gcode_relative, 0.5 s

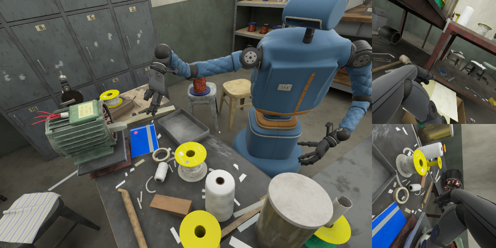R 554 -687 970, 30 -57 -76, 89 46 0, 96, tips 17 -12 122, 29 105 124, 6 106 125, -13 41 67. L 386 52 546, -19 -86 -48, -98 20 4, 96, tips 17 13 122, 29 -106 123, 6 -107 125, -18 -107 121. Camera 1133 -389 1369, -74 -19 -64, -17 98 -10

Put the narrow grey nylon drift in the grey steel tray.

T1 G91 G1 X41.6 Y-67.8 Z-22.3 A-6.4 B-3.1 C0.2 S67.7
T1 M100 (thumb) 0.2 12.9 0.6
T1 M100 (index) -0.7 -13.4 0.2
T1 M100 (middle) 0.0 -11.8 0.0
T2 G91 G1 X0.1 Y0.1 Z0.0
